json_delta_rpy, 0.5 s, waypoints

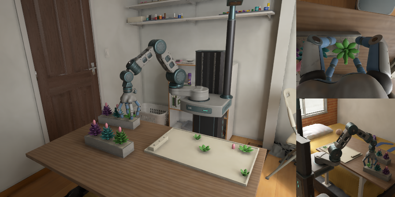R 454 -327 84, -1 0 -100, 60 80 -1, 83, tips 0 -51 157, 51 0 157, 0 51 157, -51 0 157. Base. Camera 1450 539 601, -78 -55 -30, -57 82 -4

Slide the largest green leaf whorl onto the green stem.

{"arm": {"position": {"x": -0.1, "y": 0.5, "z": -5.5}, "rotation": {"roll": 0.0, "pitch": -0.1, "yaw": 0.0}, "grip": 0.50}}
